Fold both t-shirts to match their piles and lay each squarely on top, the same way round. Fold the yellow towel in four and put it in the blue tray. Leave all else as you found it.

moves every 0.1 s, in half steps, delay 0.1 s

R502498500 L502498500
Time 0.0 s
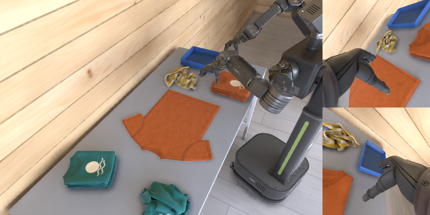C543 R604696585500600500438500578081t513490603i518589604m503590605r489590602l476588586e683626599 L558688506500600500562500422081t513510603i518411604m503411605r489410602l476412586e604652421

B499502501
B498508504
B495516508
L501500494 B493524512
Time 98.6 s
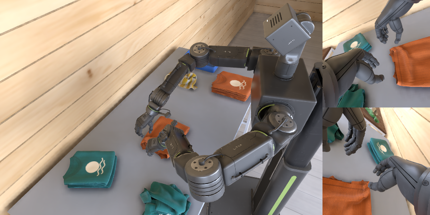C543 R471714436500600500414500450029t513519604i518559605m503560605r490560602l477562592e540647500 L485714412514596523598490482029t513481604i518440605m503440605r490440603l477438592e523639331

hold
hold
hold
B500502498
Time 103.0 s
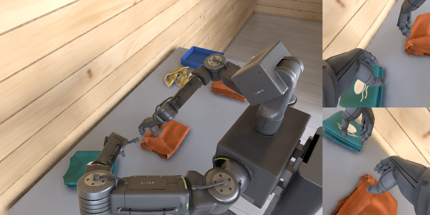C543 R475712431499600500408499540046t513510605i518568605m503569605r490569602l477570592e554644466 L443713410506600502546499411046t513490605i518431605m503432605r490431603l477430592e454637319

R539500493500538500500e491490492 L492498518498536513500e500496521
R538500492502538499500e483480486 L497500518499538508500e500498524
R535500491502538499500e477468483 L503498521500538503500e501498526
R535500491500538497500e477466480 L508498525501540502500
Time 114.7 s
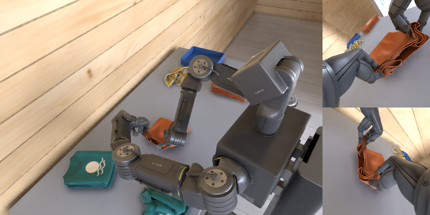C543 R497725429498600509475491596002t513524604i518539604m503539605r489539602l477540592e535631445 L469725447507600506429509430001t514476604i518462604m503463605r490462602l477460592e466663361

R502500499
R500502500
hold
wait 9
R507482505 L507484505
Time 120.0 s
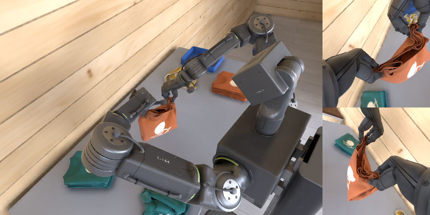C543 R499669443491600502402491515001t515525604i518540605m503538605r489539602l477540592e591603469 L472669425497600509536509407001t512475604i518461604m503462605r490462602l477460592e465604329

R491498502500474500500 L510498478498474501500
R491496502500474500500 L510498481498474501500
R493498501500476500500 L510496481500476500500
R493498501500476500500 L510496481500476500500
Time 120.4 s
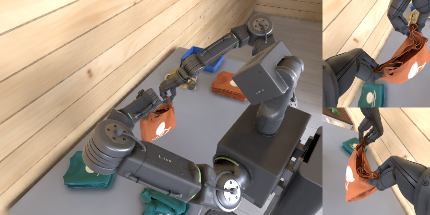C543 R497669444491600500400491500001t516525604i518540605m503538605r489539602l477540592e592606470 L473669422495600508549509414001t512475604i518461604m503462605r490462602l477460592e466601329

R493498501498478501500 L511498482500478500500
L508498488
R497498500500492503500
hold
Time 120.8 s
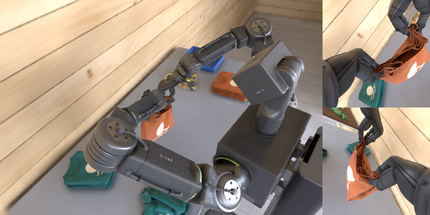C543 R496669444491600499401491490001t516525604i518540605m503538605r489539602l477540592e591609472 L474669419495600507559509420001t512475604i518462604m503462605r490462602l477460592e467600329

hold
hold
hold
hold
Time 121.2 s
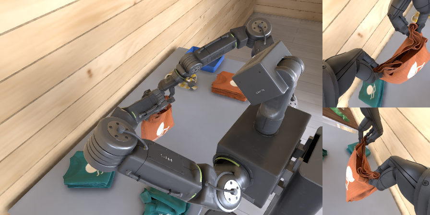C543 R496669444490600499401490489001t516525604i518540605m503538605r489539602l477540592e592609472 L474668419495600507559509420001t512475604i518462604m503462605r490462602l477460592e468600329

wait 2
B500497500
B499492501
B498486502
R507498502500500500500 B496481503
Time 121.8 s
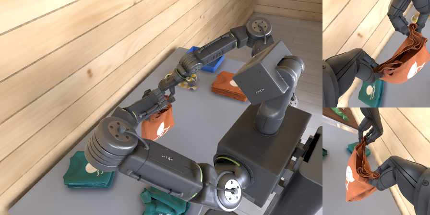C543 R496669445491600499401490489001t516525604i518540605m503538605r489539602l477540592e592609473 L475669420495600507559509420001t512475604i518462604m503462605r490462602l477460592e469600330

R507498502 B496475504
L506498500 B495469505
B494464505
B493460506
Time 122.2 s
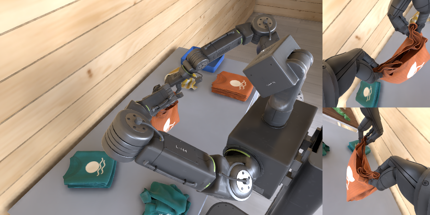C543 R504669451491600499401491487001t516525604i518540605m503538605r489539602l477540592e599609480 L483668426495600507560509421001t512475604i518462604m503462605r490462602l477460592e477600336

B493455507
B492450507
B492446508
B491443508
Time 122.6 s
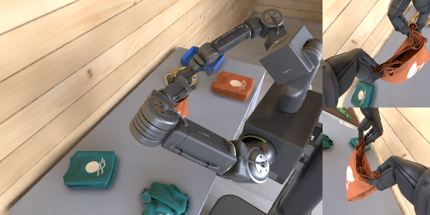C543 R518669463491600499401491486001t516525604i518540605m503538605r489539602l477540592e611609492 L497669437495600507562509422001t512475604i518462604m503462605r490462602l477460592e492600346

B490439509
B490436509
B490434510
B489432510
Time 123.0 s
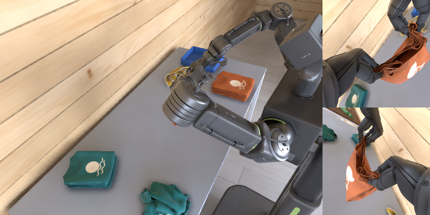C543 R535669479491600498402491483001t516525604i518540605m503538605r489539602l477540592e627609510 L515668453494600507564509423001t512475604i518462604m503462605r490462602l477460592e511600361

B489430511
B489429511
B489428510
B489428510
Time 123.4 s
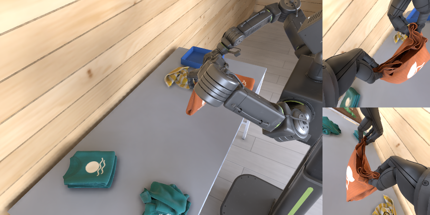C543 R554669497491600498403490480001t516525604i518540605m503538605r489539602l477540592e644609531 L535669470494600507566509425001t511475604i518462604m503462605r490462602l477460592e534600378

B489428511
B489429511
B489431510
B489432510
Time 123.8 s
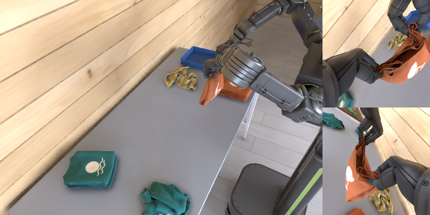C543 R573669517491600498403490477001t516525604i518540605m503538605r489539602l477540592e662609553 L554669489494600506568509428001t511475604i518462604m503462605r490462602l477460592e556600397

B489434510
B490437509
B491440509
B491443508
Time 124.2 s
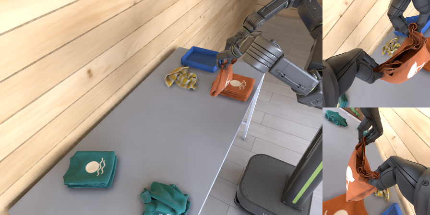C543 R589669535491600497404490474001t516525604i518540605m503538605r489539602l477540592e678609574 L572668507494600506570509429001t511475604i518462604m503462605r490462602l477460592e576600415

B491446508
B492451507
B493455507
B494460506
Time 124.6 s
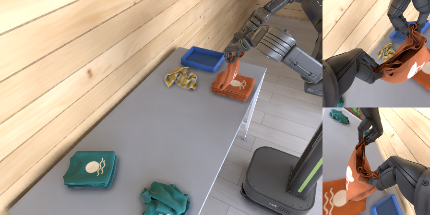C543 R602669550491600497405490472001t516525604i518540605m503538605r489539602l477540592e690609592 L585668522493600506572509431001t511475604i518462604m503462605r490462602l477460592e592600430

B495465505
B495471504
B496476504
B497481503
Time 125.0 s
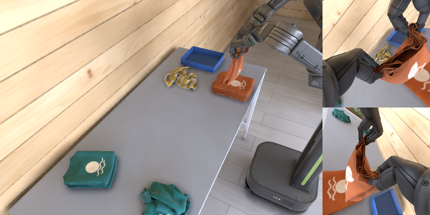C543 R610669560491600497405490471001t516525604i518540605m503538605r489539602l477540592e698609604 L594669531493600506573509432001t511475604i518462604m503462605r490462602l477460592e603600440

B498487502
B499493501
hold
hold
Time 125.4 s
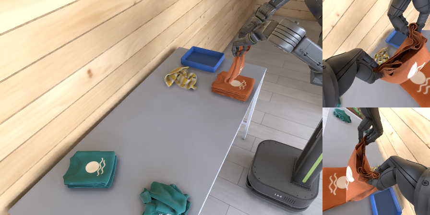C543 R613669563491600497405490470001t516525604i518540605m503538605r489539602l477540592e701609608 L596668534493600506573509433001t511475604i518462604m503462605r490462602l477460592e607600444

hold
hold
hold
hold
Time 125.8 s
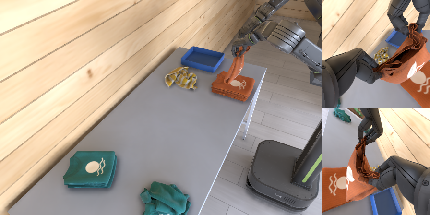C543 R612669562491600497405490470001t516525604i518540605m503538605r489539602l477540592e701609608 L596669534494600506573509433001t511475604i518462604m503462605r490462602l477460592e607600445

hold
hold
hold
hold
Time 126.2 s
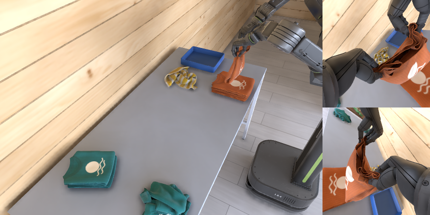C543 R612669562491600497405490470001t516525604i518540605m503538605r489539602l477540592e701609608 L596669534493600506573509433001t511475604i518462604m503462605r490462602l477460592e607600445

hold
hold
hold
hold
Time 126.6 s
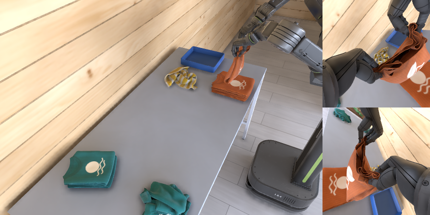C543 R612669562491600497405490470001t516525604i518540605m503538605r489539602l477540592e701609608 L596669534493600506573509433001t511475604i518462604m503462605r490462602l477460592e607600445

hold
hold
R512500493499500498500 L512500493499500498500
R523500487499498498500 L522500486499498498500
R530502481498498497500 L532502480498498497500
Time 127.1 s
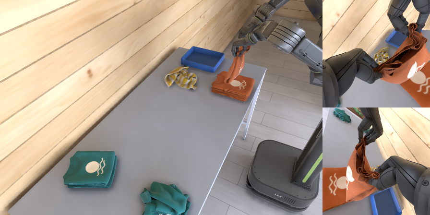C543 R613669562491600497405491470001t516525604i518540605m503538605r489539602l477540592e701609608 L596669534494600506573509433001t511475604i518462604m503462605r490462602l477460592e607600445

R536502478497496495500 L537502477497496495500
R537506477497496495500 L541506475
R539508476496496493500 L543508474496496493500
R541512475496496493500 L543512474496496493500
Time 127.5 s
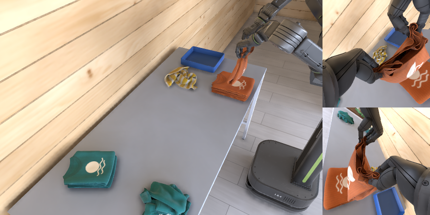C543 R618669559493600495405492469001t516525604i518540605m503538605r489539602l477540592e703609609 L602669531496600505575506434001t511475604i518462604m503462605r490462602l477460592e608599443

R543514474496496493500e511500503 L544512473496496493500e506492499
R544516473495496491500e510500501 L547516474493498492500e505490502
R544518473495498491500 L548518471493498492500e505492502
R544522475494498490500 L546522472492498491500
